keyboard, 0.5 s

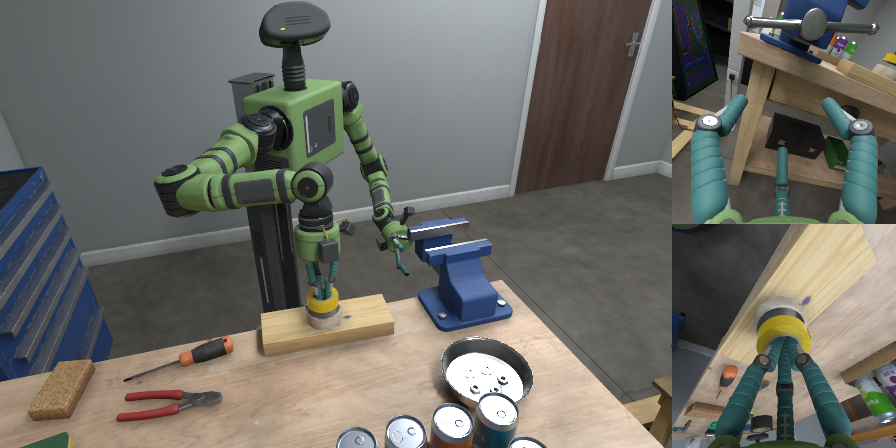R -54 545 678, 1 99 -16, 99 -3 -10, 13. L 178 692 1007, 24 0 -97, -65 -74 -16, 90. Camera 1519, -2 49 87, 100 5 0

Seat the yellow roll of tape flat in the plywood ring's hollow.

R> f12 w1
